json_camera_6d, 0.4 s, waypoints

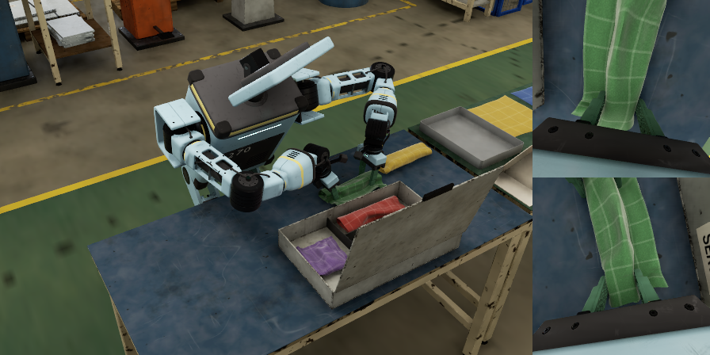R 232 54 1994, 33 61 72, 52 52 -68, 45. L 373 1 2065, -6 82 58, -51 -52 69, 52. Base. Camera 1272, -1 -80 -61
{"right": {"position": [0.232, 0.054, 1.994], "rotation": [0.791, -0.594, 0.144, 0.516, 0.522, -0.679], "gripper": 0.045}, "left": {"position": [0.373, 0.001, 2.065], "rotation": [-0.861, 0.250, -0.443, -0.505, -0.522, 0.687], "gripper": 0.052}, "base": [0.000, 0.000, 0.000]}

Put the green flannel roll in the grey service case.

{"right": {"position": [0.232, 0.054, 1.994], "rotation": [0.791, -0.594, 0.145, 0.517, 0.522, -0.678], "gripper": 0.042}, "left": {"position": [0.373, 0.001, 2.066], "rotation": [-0.861, 0.250, -0.443, -0.505, -0.523, 0.687], "gripper": 0.042}, "base": [0.000, 0.000, 0.000]}
